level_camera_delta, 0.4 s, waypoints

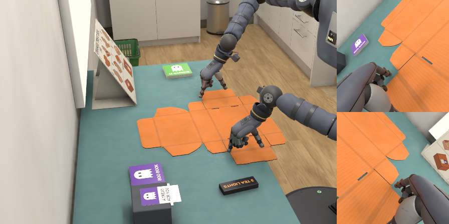R 155 917 1761, 13 99 4, -93 14 -33, 71, tips 15 -12 123, 15 104 124, 6 44 74, -10 40 66, -22 39 60. L 230 917 1327, 14 99 0, 99 -14 -1, 70, tips 15 12 123, 16 -102 125, 6 -43 75, -10 -40 67, -21 -39 60. Base. Camera 952, -2 50 87, 100 4 0

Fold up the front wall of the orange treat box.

R490500487500499499501t500500500i501501500m500500501r500500500l500500500 L498500488500500500501t500500500i500497499m500500500r500500500l500501500 B494500480
